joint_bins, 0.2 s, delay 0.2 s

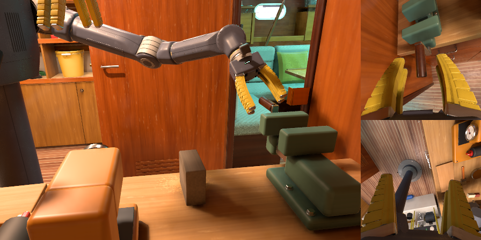R joints 118 35 -97 109 -102 112 -149, 507 -146 1236, 0 0 -100, 9 -100 0, 110. L joints 68 15 -44 50 -132 69 -72, 902 106 1029, 53 -52 -67, -84 -43 -33, 68. Camera 922 -625 1248, -33 88 -35, 94 34 -2

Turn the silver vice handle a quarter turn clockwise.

128 128 128 128 128 128 128 255 128 128 128 128 128 128 128 156
